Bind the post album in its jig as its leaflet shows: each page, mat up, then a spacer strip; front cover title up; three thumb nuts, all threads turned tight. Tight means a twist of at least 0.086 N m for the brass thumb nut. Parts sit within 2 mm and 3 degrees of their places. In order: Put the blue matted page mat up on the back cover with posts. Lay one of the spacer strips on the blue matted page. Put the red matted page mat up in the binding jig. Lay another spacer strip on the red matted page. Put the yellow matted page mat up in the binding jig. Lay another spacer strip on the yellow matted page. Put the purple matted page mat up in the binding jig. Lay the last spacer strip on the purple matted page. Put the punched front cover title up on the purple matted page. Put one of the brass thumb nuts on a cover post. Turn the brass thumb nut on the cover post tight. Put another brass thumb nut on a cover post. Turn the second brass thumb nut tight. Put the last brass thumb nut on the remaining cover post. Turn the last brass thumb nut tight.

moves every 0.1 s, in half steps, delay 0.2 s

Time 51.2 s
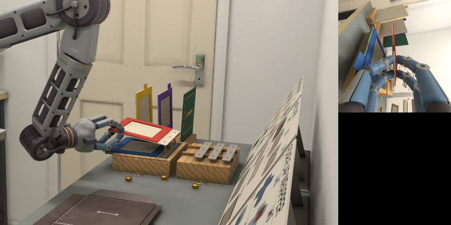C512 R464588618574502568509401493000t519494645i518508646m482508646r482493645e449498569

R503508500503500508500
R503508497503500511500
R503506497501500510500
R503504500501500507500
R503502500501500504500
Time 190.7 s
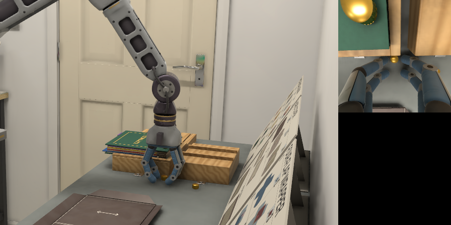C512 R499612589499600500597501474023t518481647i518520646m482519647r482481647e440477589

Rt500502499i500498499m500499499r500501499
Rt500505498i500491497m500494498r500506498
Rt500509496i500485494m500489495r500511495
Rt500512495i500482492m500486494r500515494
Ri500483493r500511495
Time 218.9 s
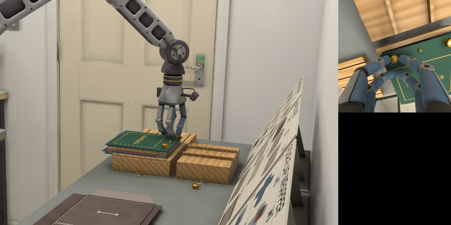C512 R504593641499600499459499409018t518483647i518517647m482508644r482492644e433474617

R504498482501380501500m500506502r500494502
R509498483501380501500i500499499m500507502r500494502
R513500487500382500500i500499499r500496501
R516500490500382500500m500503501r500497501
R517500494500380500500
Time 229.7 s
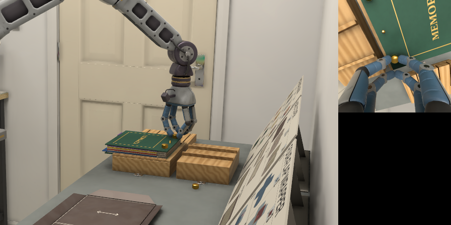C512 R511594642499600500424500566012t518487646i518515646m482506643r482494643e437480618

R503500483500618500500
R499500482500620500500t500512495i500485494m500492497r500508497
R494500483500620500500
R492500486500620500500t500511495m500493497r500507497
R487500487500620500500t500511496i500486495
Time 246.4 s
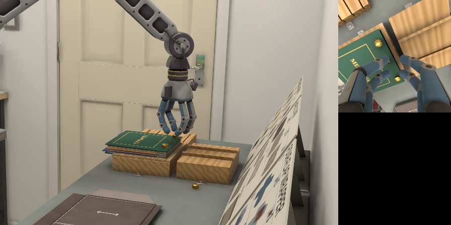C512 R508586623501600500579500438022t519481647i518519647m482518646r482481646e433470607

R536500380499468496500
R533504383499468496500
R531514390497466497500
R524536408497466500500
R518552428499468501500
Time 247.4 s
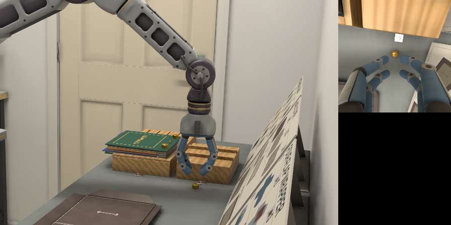C512 R521602574499600500600501491022t519481647i518519647m482518646r482481646e444484581

R500504500500500500500
hold
hold
R500506500t500498500i500502500m500502501r500498500
R500514500t500497500i500503500m500504501r500497500
R500522500r500497500
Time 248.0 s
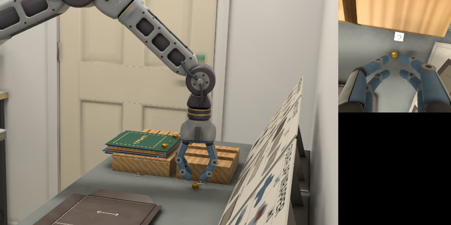C512 R521604574500600500600500491022t519481647i518519647m482518646r482481646e445487581

R500526500m500502500
R500526500
R500522500
R499516501
R499510501
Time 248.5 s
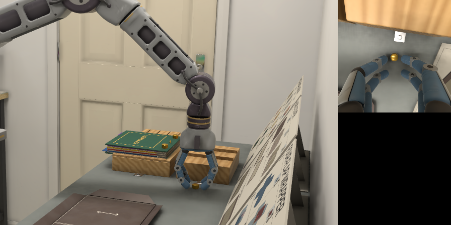C512 R521610574499600500600501491028t519478647i518522647m482522647r482478646e447490580

hold
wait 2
Rt500504500i500496500m500496500r500503500
Rt500505500i500495500m500495500r500507500
Rt500505500i500495500m500495500
Rt500505500i500495500m500495500
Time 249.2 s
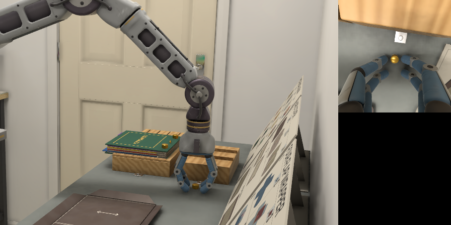C512 R521612574500600500600500491027t519479647i518522647m482521647r482479646e447491580

Rt500505500i500495500m500495500r500505500
Rt500501499i500498499m500498499r500501499
Rt500505498i500492497m500493497r500507497
Rt500509496i500486494m500488495r500512495
Rt500512495i500484493m500486494r500515494
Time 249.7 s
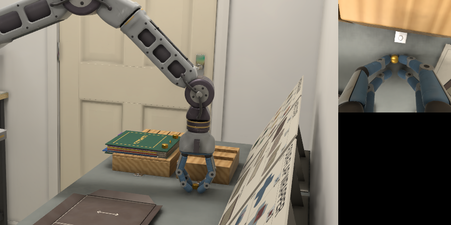C512 R521612574500600500600500491015t519485647i518516647m482514647r482486646e447491580

Rr500511496
R500498500i500484494m500492497r500508497
R500492500t500511496
R499474501
R499452504500504497500
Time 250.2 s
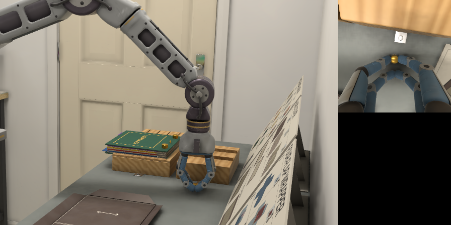C512 R521612574500600500600500491012t519486646i518514646m482506643r482495643e447491580

R497430514500508494500
R493412524500512492500
R486412540500512494500
R476432561500508497500
R467462583500506500500
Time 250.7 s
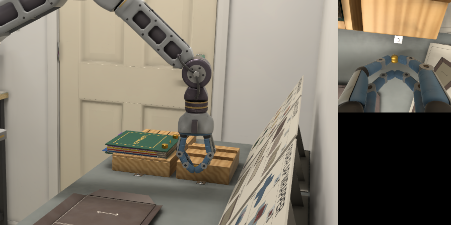C512 R521600576503600500599497487012t519486646i518514646m482506644r482494643e441480583

R459484600501504504500
R456500606
R456506603501500504500
R460508588500500506500
R467512569500500506500
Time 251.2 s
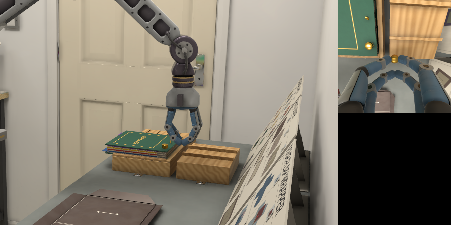C512 R512587597504600500598496481012t519486646i518514646m482506644r482494643e433469595

R476512549501498504500
R483510531
R489506517500500503500
hold
hold
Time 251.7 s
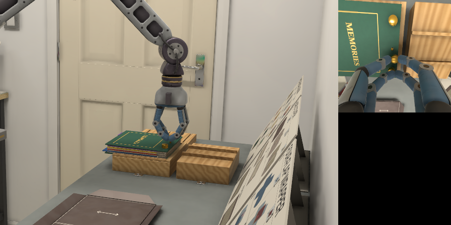C512 R503590616500600500598500481012t519486646i518514646m482506644r482494643e432468604

hold
R501500501
R501500507
R503502511
R501502513
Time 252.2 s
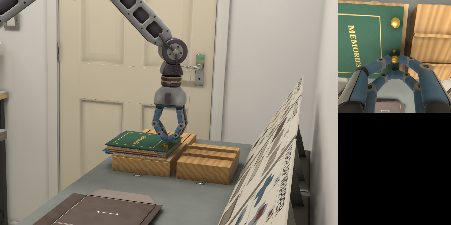C512 R503590618499600500598501481012t519486646i518514646m482506644r482494643e432468604

R500502511
R501502510
R503504506
R500506503
R500506500
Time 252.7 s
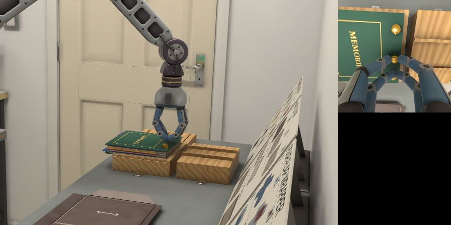C512 R503591620499600500598501481012t519486646i518514646m482506644r482494643e432469606

R500506500
R500506500
R500506500
hold
hold
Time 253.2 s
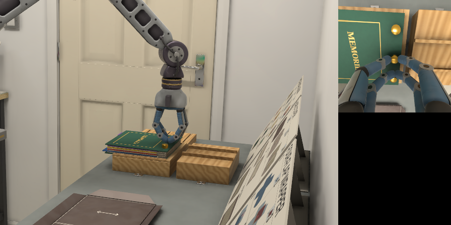C512 R503593621499600500598501481012t519486646i518514646m482506644r482494643e433470606

R500500500500508500500
R492500503500550500500
R486500506500594500500
R484500510499616499500
R486500514499620499500
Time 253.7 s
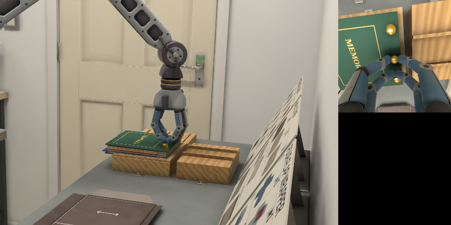C512 R502593621499600500590501457012t518486646i518514646m482506644r482494643e433470606

R490500516500618500500
R493500518500618500500
R497500520500620500500
R501500518500620500500
R506500517500620500500
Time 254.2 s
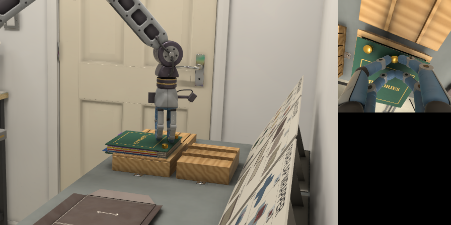C512 R499593625500600499502499400012t518486646i518514647m482506644r482494643e431468608

R508500514500616500500
R511502511500600500500
R510502507500578500500
R506500503500544500500
R501500501500516500500
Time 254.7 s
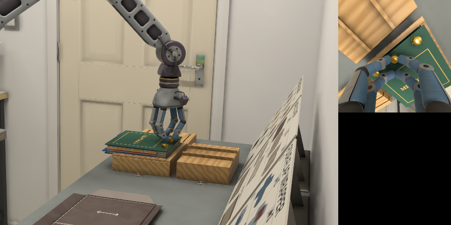C512 R501593629499600499416499446012t518486646i518514646m482506644r482494643e432470610

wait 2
Rt500508496i500487495m500494497r500506497
Rt500503499i500496499m500498499r500502499
R500500500500498500500t500499500i500501500m500501500r500499500
R500500500500490500500
R493498496500450500500t500499500i500501500m500501500r500499500
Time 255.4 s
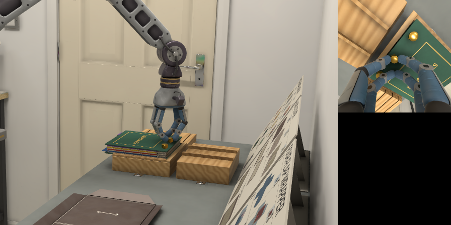C512 R502593629499600499409499458013t518486646i518514647m482507644r482494643e432471611

R489496491501408499500t500499500m500501500r500499500
R489494486501386499500t500497500i500503500m500503500r500497500
R490496484500382500500t500497500i500504500m500503500r500497500
R494494483500380500500i500503500m500504501r500496501
R499494482500380500500t500499500i500501500m500506502r500493502
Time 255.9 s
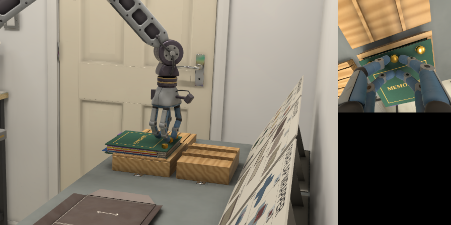C512 R500592627500600500458500409019t519483647i518517647m482509644r482492644e431469610

R503496480500382500500m500507502r500493502
R506500483500382500500r500493502
R510502484500380500500m500504501
R513502487500380500500
R516500490500380500500
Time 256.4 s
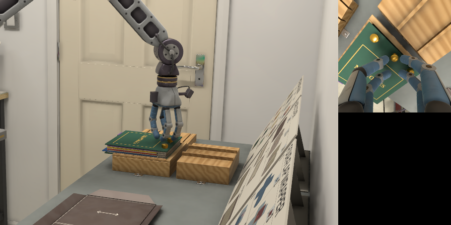C512 R500591622500600500563500422023t519481647i518519647m482517646r482483646e430467607

R520500494500380500500m500501500r500499500
R521500499500380500500
R517500503500382500500
R516500507499382499500
R514500511499380499500
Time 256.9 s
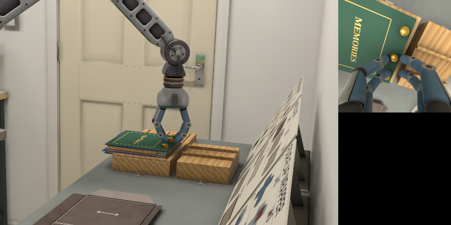C512 R505591620499600500597501523022t519481647i518519647m482518646r482481646e433470606

R514500514500380500500
R510500516500380500500
R506500517500380500500
R501500518500382500500
R497502520500382500500
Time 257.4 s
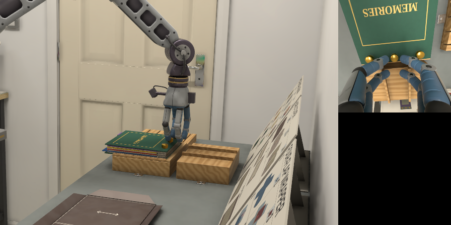C512 R508591624500600500522500598022t519481647i518519647m482519646r482481646e435472607

R493502518500380500500
R490504516500380500500
R487506513500382500500
R484508510500382500500
R483506506500388500500
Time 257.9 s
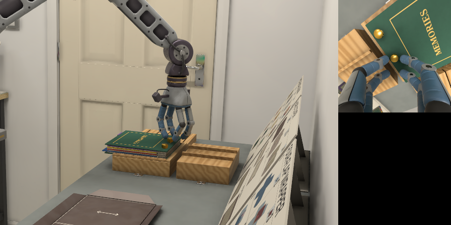C512 R507592629500600500422500563022t519481647i518519647m482519646r482481646e434473610

R489504503500430500500
R497500500500476500500
R500500500500496500500
hold
Rt500502500i500497500m500499500r500501500
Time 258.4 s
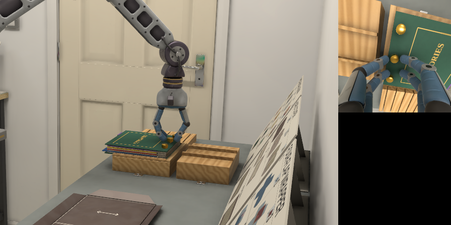C512 R504593630499600500400500503022t519481647i518519647m482519646r482481646e433472611

Rt500505500i500494500m500496500r500504500
Rt500505500
Rt500505500i500494500m500496500r500504500
Rt500500499i500499499m500496500r500504500
Rt500505498i500492497m500495498r500505498
R501500499500508500500t500509496i500486494m500490496r500510496
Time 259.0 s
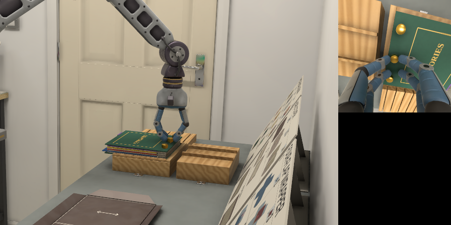C512 R504593630500600500400500503015t519484647i518516647m482516646r482484646e433472611

R508500497500550500500t500513495i500482492m500486493r500514493
R516500496500594500500m500489495r500511495
R517500492500614500500i500482492
R516500487500620500500
R511500483500620500500
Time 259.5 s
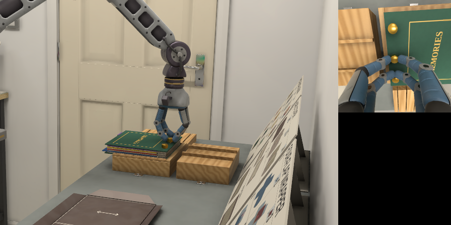C512 R506593629500600500408500538012t518486646i518514647m482506643r482494643e434473611

R507500482500620500500
R504500482500620500500
R501500482500618500500
R496498482500618500500
R492498483500620500500
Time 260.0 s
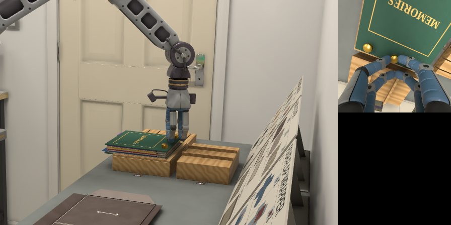C512 R508593625500600500494500600012t518486646i518514646m482506643r482494643e435474608

R489500486500620500500
R486500489500620500500
R483500491500620500500
R482498496500620500500
R482498501500620500500
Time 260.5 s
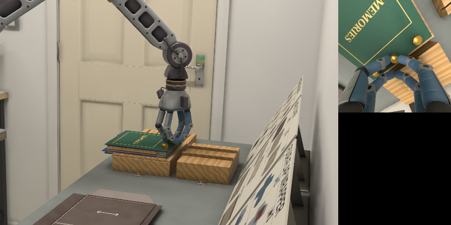C512 R506593621500600500587500549012t518486646i518514646m482506643r482494643e434472606

R483500506500618500500
R484500507500618500500
R486498511500620500500
R489498514500620500500
R491500517501620499500
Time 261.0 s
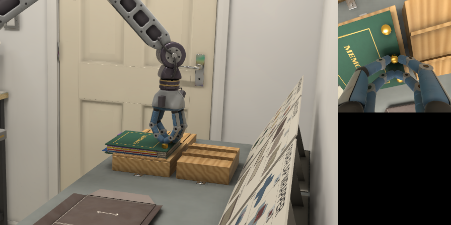C512 R502593621500600499588500453012t518486646i518514646m482506643r482494643e432469607

R496500518501620499500
R500498520500620500500
R504500518500620500500
R508500517500618500500
R511500514500612500500
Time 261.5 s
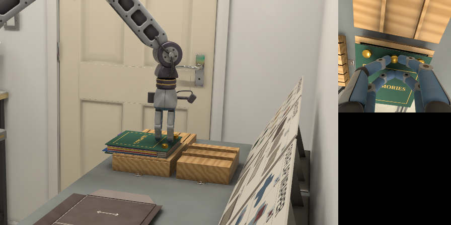C512 R499593626500600500484500401012t518486646i518514646m482506643r482494643e431469609

R513500510500600500500
R507500504500562500500
R503498500500522500500
R500498500
hold
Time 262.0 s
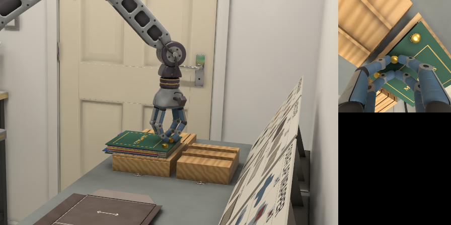C512 R502593629499600500414499450012t518486646i518514646m482506643r482494643e432471611

Rt500509497i500487495m500495498r500505498
Rt500503499i500495499m500498500r500502500
Rt500499500i500501500m500501500r500499500
R500500500
R499500499500492500500i500501499m500501499r500499499
R493498496500450500500t500499500m500501500r500499500
R490496490500406500500t500497500i500503500m500503500r500497500
R489494486500386500500i500503500
R492494483500382500500
